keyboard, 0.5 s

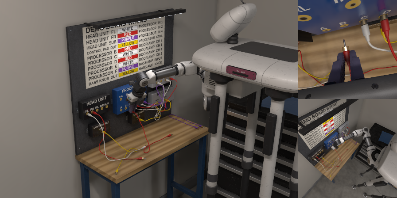R -94 910 2075, -27 93 26, 70 1 71, 11. Camera 1117, 0 38 93, 100 0 0

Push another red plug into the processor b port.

> a16 w23 x11
